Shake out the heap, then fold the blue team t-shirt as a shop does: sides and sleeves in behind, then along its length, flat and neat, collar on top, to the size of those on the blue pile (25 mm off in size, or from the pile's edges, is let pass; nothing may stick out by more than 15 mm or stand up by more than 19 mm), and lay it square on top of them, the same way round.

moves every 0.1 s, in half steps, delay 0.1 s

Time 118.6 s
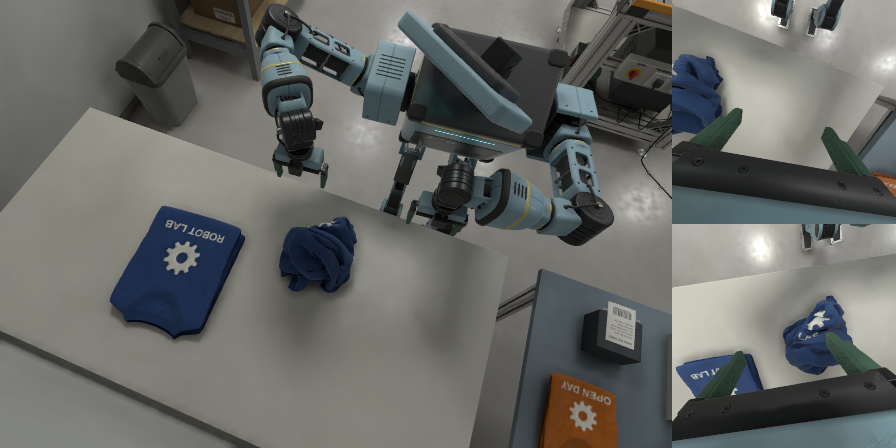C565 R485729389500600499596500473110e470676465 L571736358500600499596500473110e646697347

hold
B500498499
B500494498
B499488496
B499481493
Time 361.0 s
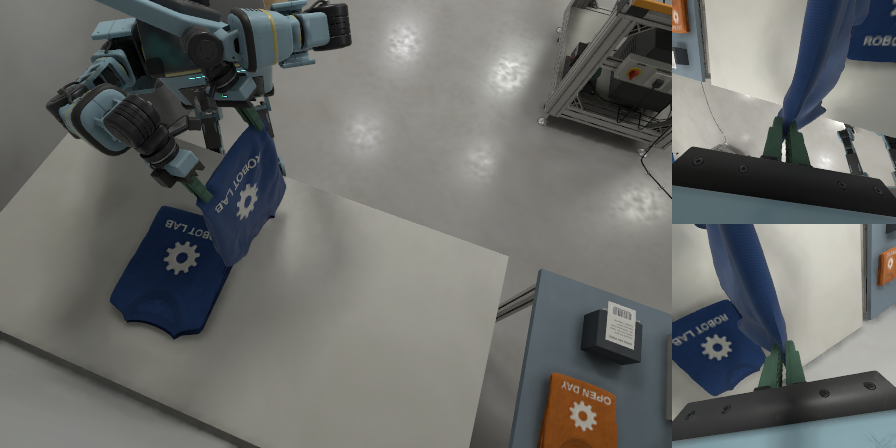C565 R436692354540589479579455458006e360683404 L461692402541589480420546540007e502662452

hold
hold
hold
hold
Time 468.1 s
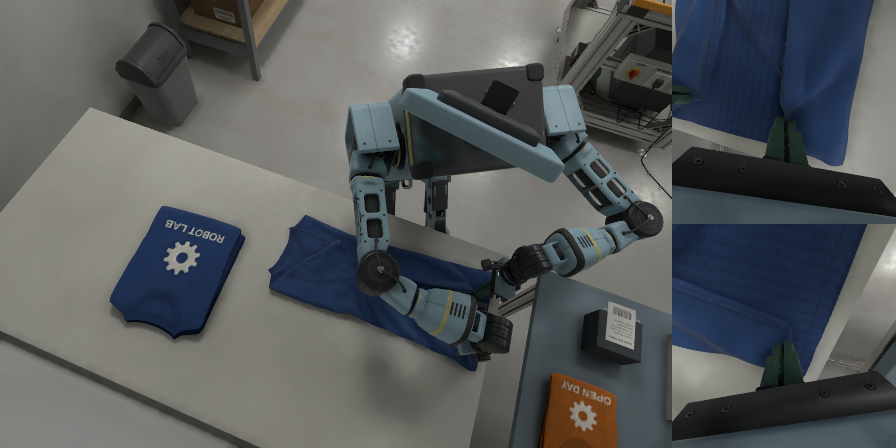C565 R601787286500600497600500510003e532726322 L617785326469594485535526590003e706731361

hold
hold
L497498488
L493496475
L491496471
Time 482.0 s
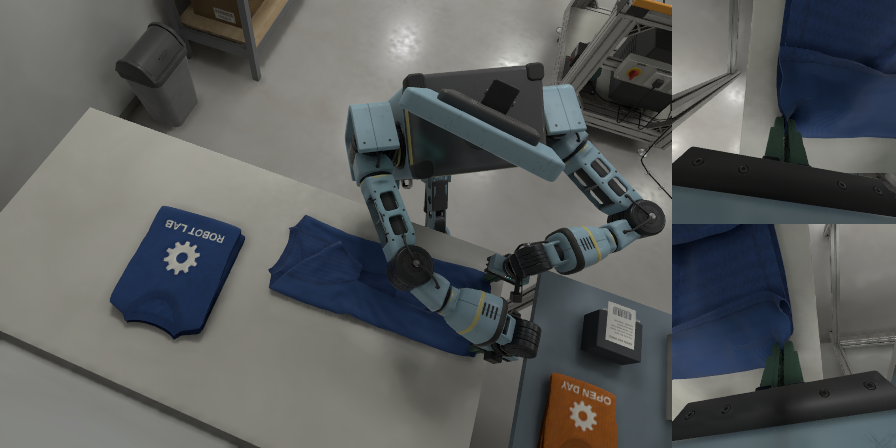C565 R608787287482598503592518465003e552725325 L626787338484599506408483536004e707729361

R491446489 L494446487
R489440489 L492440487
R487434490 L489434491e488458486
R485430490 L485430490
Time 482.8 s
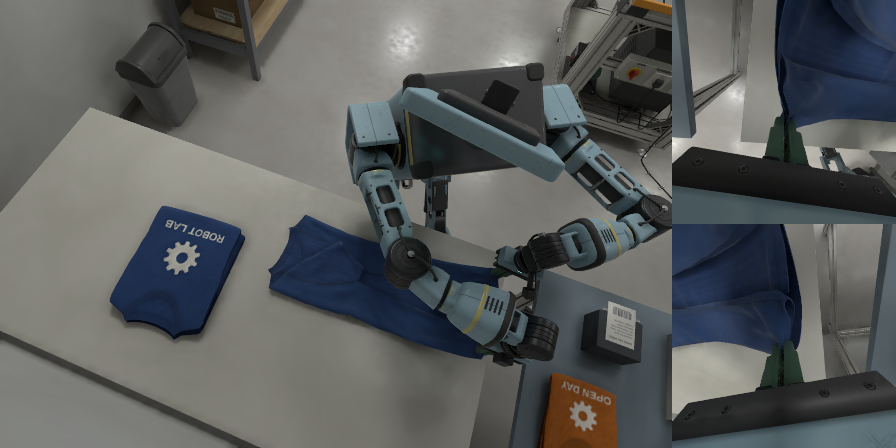C565 R602760283483599503592517464003e546710324 L621760334484599506408483536004e701715356

R454438513499500496500e440450499 L456438511499500496500
R452446514499500494500e434458500 L454446514497500494500
R447458518499500492500 L449458518497500492500
R445458519497500492500e420464510 L445458517497500492500
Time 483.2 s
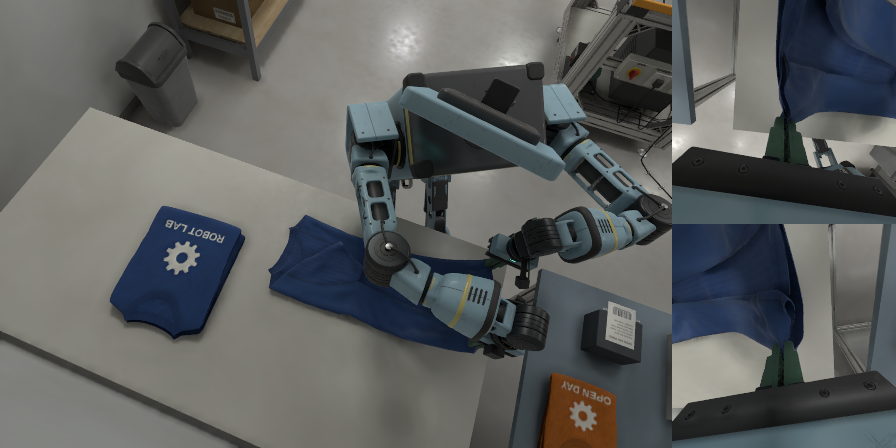C565 R592747286487599501592513464003e532702323 L611747337488599505408487536004e692706351

R447466520499500492500e428464513 L447464518497500492500
R468476514 L468476512
L489492505
R502500498
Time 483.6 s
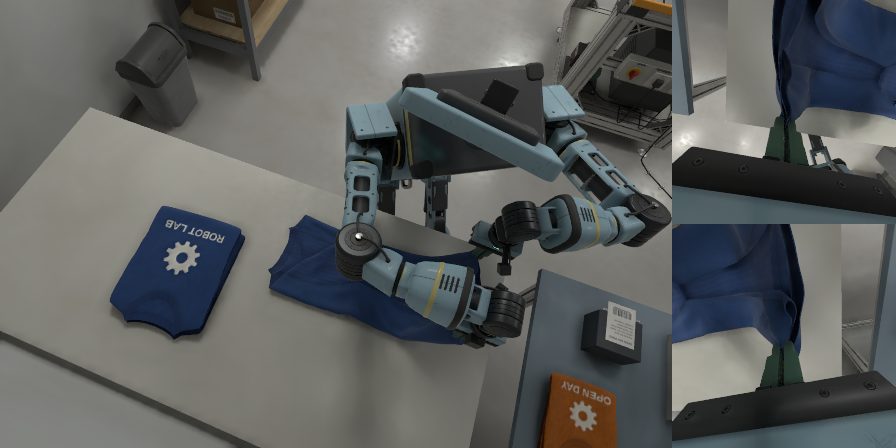C565 R581740290493600499593507464003e518696325 L601740340494600502407494537004e680699347

hold
hold
hold
hold
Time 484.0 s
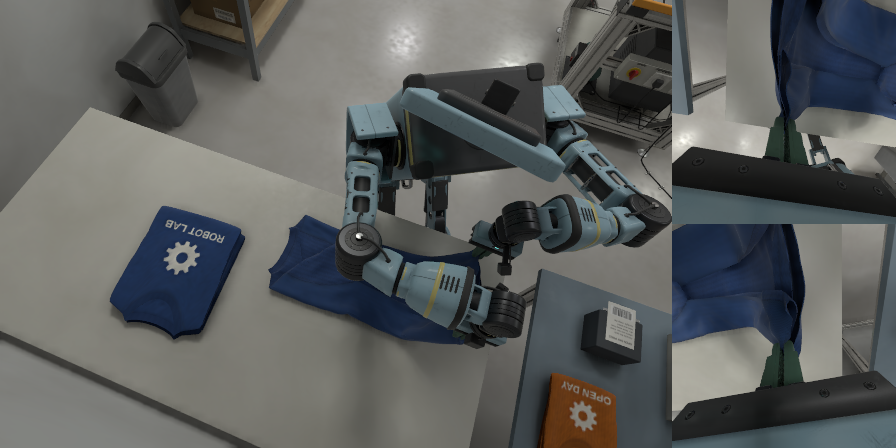C565 R581740290492600500593507464003e518696325 L601740340493600502407493536004e680699347

L500500500
hold
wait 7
B499498500
B497495500
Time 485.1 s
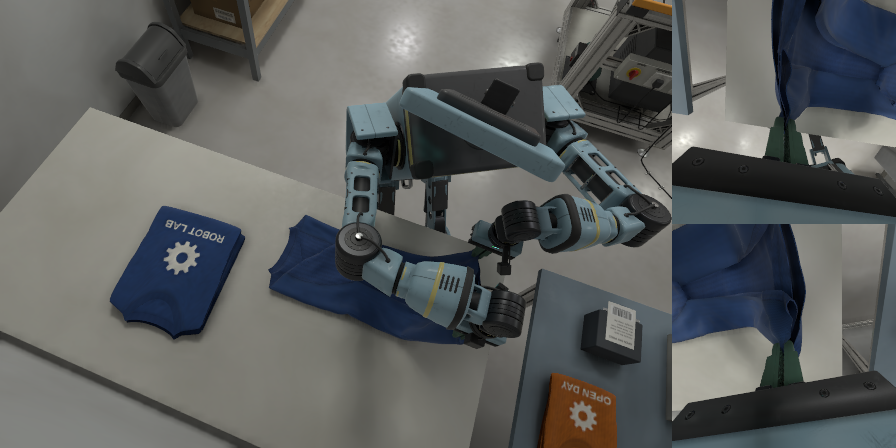C565 R582740290492600500593507464003e518696325 L601740340493600502407493537004e680699347

B494490500
B492486500
B490483500
B488480500
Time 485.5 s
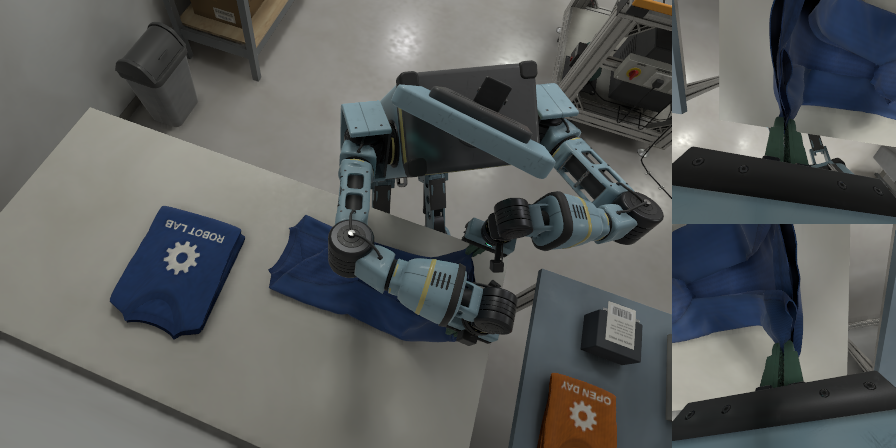C565 R577740292492600500593507464003e514696327 L596740342493600502407493536004e676699349

B486477500
B484473501
B483470501
B482468500
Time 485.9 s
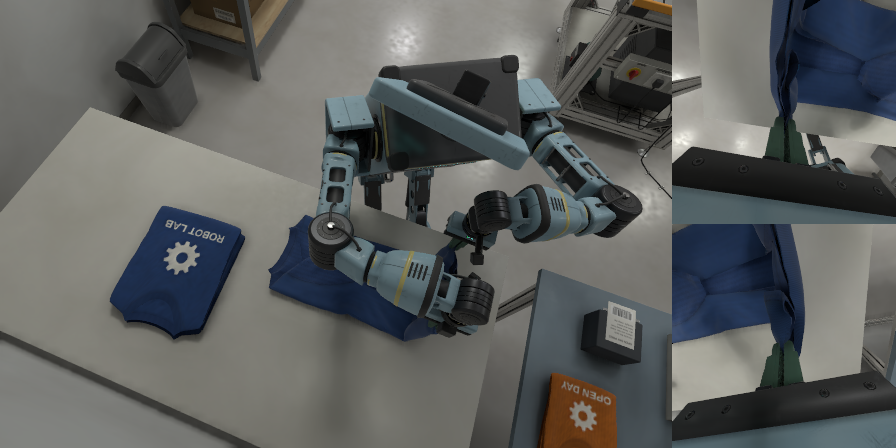C565 R565740296492600500593507464003e504696331 L585740347493600502407493536004e665699353

B480467500
B479465501
B478463501
B478462500
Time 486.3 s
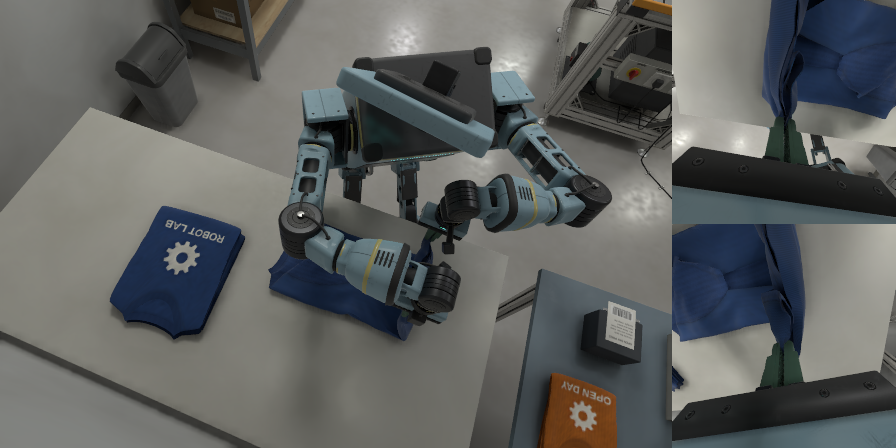C565 R550740303492600500593507465003e488696337 L569740353493600502407493536004e650699359

B477461500
B477461500
B478462501
B478463501
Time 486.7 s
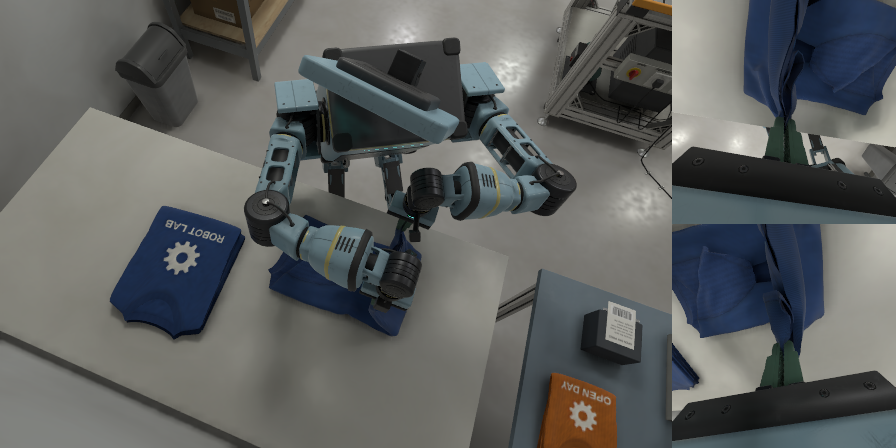C565 R531740310492600500593507465003e470696344 L550740361494600502407493536004e632699366

B478464500
B479465500
B481466500
B482468501
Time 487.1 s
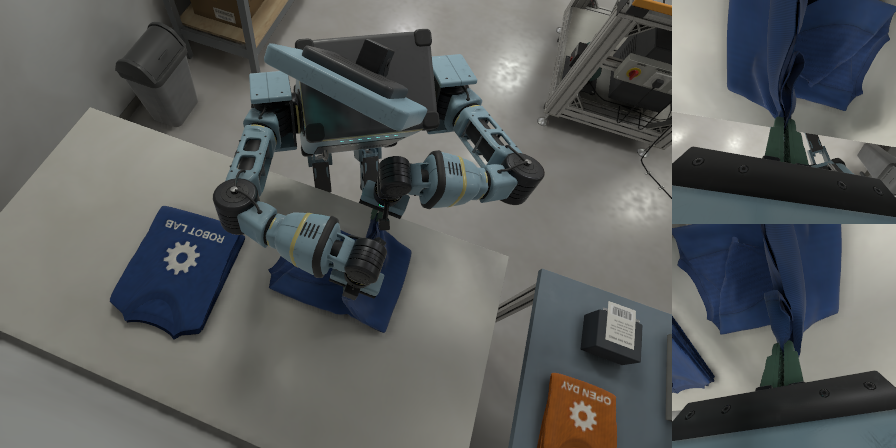C565 R515739317492600500593507465003e453696351 L534740367494600502407493536004e615699373

B483470501
B484474500
B486477500
B488480500
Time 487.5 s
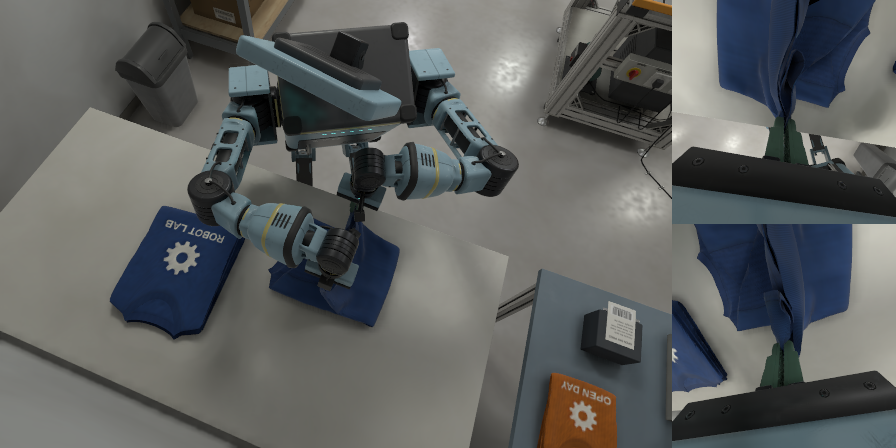C565 R501740322492600500593507465003e439696356 L520740372494600502407493536004e601699379

B490483500
B492487500
B494490500
B497494500
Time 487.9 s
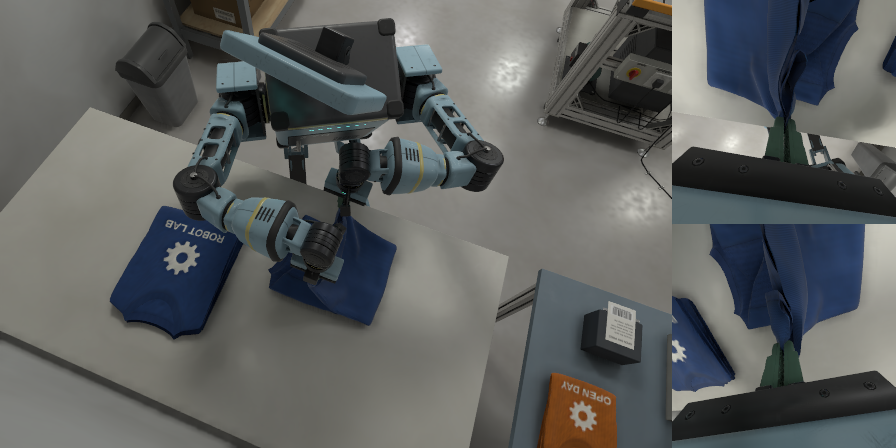C565 R494740325492600500593507465003e431696359 L513740375494600502407493536004e593699382

hold
hold
hold
hold
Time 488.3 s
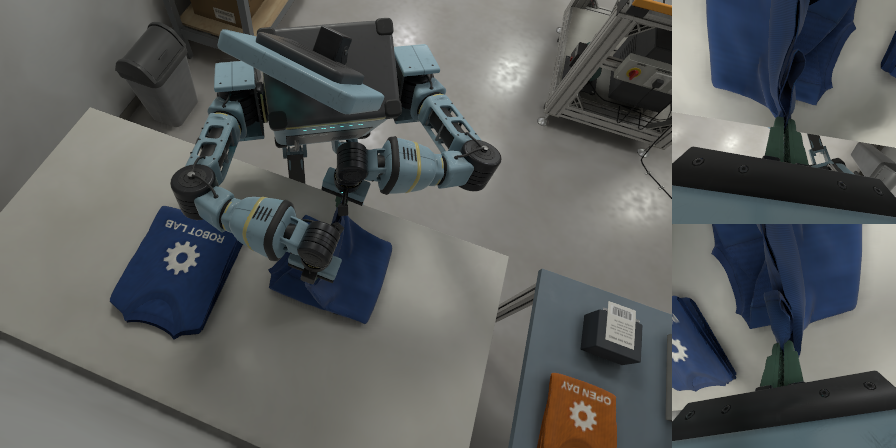C565 R493740325492600500593507465003e429696360 L512740375493600502407493536004e591699383

hold
hold
hold
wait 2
R479530507497500492500 L479528507497500492500
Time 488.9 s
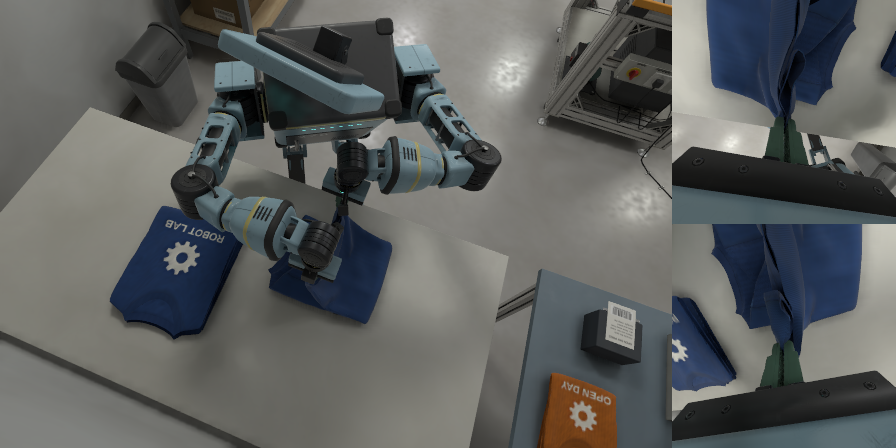C565 R493740325492600500593507465003e429696360 L512740376493600502407493536004e591699383

R456560515494500483500 L458558513494500483500
R441572519493502479500 L446570516493500479500
R445568519493502479500 L448568516492500481500
R457572519494500481500 L458570517492500483500
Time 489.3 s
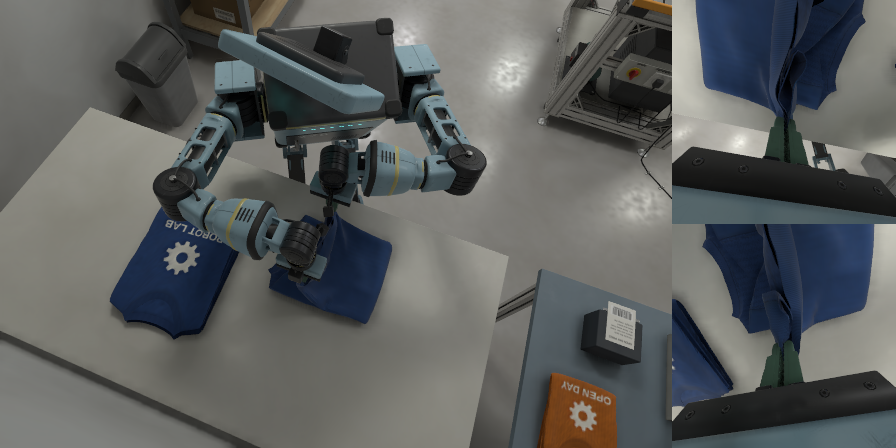C565 R485750327502600496593497464003e415702362 L505749378504600499407504536003e580700379

R464574516494500483500 L466574516492500485500
R466576514494500485500 L466576514494500485500
R466574514496500485500 L468574512494500485500
R474566511496500487500e456530527 L475564509496500487500
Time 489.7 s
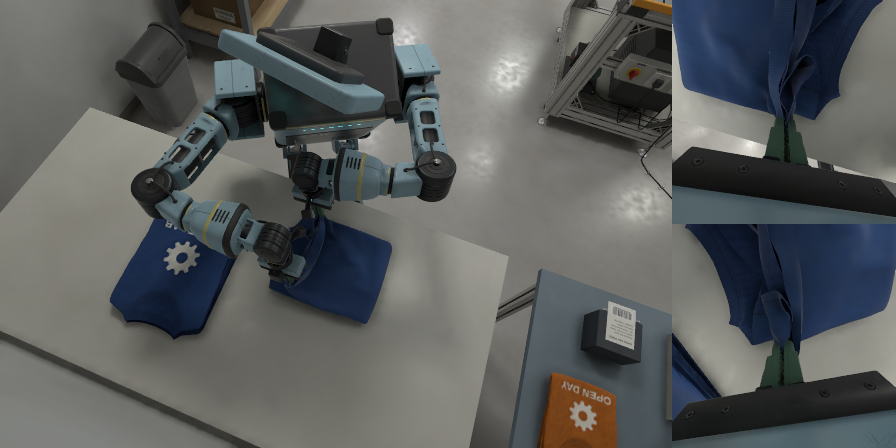C565 R477765331514599490592483464003e399713368 L497765381516599494408517535003e564705377

R481558508497500492500 L483556506497500492500
R485554506497500494500 L487554506497500494500
R487550506499500494500 L487550506497502496500
R491530505499500496500 L492530503
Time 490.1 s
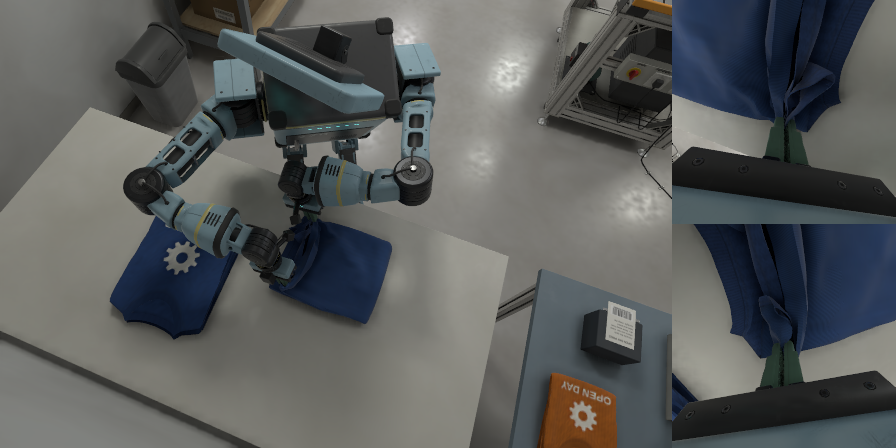C565 R472779332521597488590476465003e391719372 L492779383523597491410525535003e554711377

R498510502 L498510502
hold
hold
hold
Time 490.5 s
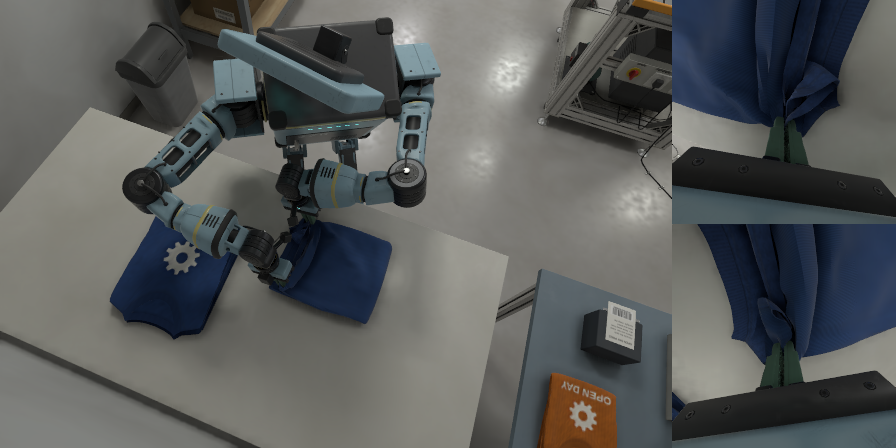C565 R471783333522597487590474465003e390721374 L491783383524597490410526535003e552713378

hold
L502500498
hold
hold
L500500500500500498500
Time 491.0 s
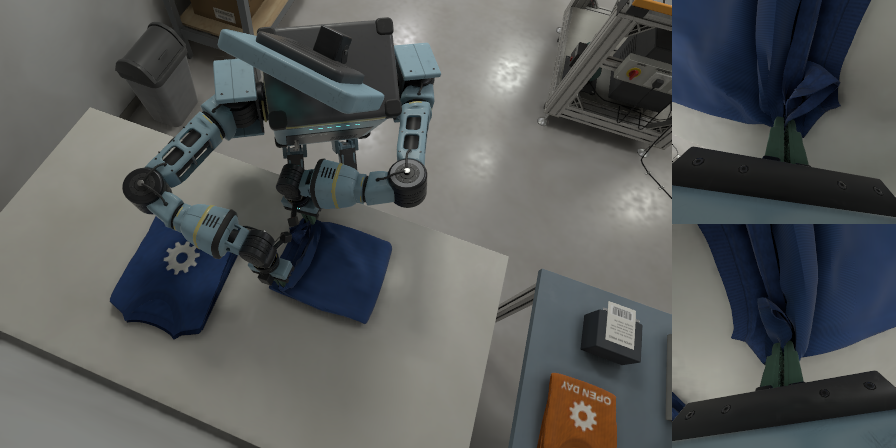C565 R471783333522597487590475465003e390721374 L491783383524597490410525535003e552713378

hold
hold
R500500498 L502500498
R504500497 L504500497 B498499500
